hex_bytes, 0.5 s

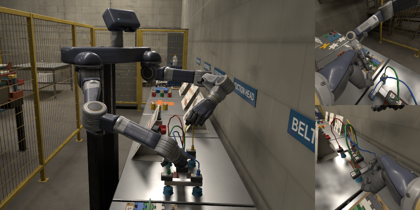R 67 513 1056, -29 80 53, 84 -6 54, 18, tips 17 24 106, 17 70 108, 7 44 74, -10 40 66, -21 39 60. L 149 355 1117, -40 89 21, 53 4 84, 18, tips 17 -24 106, 17 -70 107, 7 -43 74, -10 -40 66, -21 -40 59. Base. Camera 1569, 1 23 97, 100 -2 0

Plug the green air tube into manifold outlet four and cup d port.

8047FB7FF7FE7F37FDCFB80080080080080080080080080080080080080080080080E7F780F800800800CFA800800800800800800800800800800800800800800800800800800
